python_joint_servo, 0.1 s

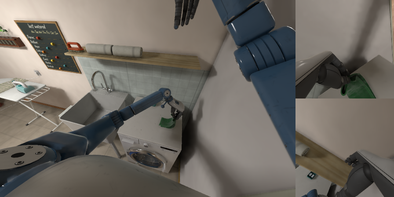R joints 103 -5 -44 58 40 -111 43, 828 102 816, 0 0 -100, 100 0 0, 136, tips 21 -16 175, 30 148 177, 6 149 178, -18 150 173, -40 147 146. L joints 46 17 -49 76 72 -71 -50, 759 -19 137, 1 -4 -100, -8 100 -5, 0, tips 23 -56 178, 31 -76 180, 5 -71 179, -18 -70 173, -39 -73 155. Torso joints 598. Camera 140 31 869, 70 25 -67, 34 -94 0
right.servo_j([1.789, -0.093, -0.770, 1.016, 0.702, -1.937, 0.751])
right.gripper.move(0.136)
right.move_thumb(0.021, -0.016, 0.175)
right.move_index(0.030, 0.148, 0.177)
right.move_middle(0.006, 0.149, 0.178)
right.move_ring(-0.018, 0.150, 0.173)
right.move_little(-0.040, 0.147, 0.146)
left.servo_j([0.795, 0.304, -0.848, 1.327, 1.254, -1.237, -0.864])
left.gripper.move(0.000)
left.move_thumb(0.023, -0.056, 0.178)
left.move_index(0.031, -0.076, 0.180)
left.move_middle(0.005, -0.071, 0.179)
left.move_ring(-0.018, -0.070, 0.173)
left.move_little(-0.039, -0.073, 0.155)
torso.move(0.598)

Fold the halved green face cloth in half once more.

left.servo_j([0.866, 0.280, -0.926, 1.320, 1.172, -1.310, -0.764])
left.gripper.move(0.001)
left.move_thumb(0.026, -0.094, 0.161)
left.move_index(0.028, -0.053, 0.170)
left.move_middle(0.006, -0.060, 0.173)
left.move_ring(-0.018, -0.071, 0.173)
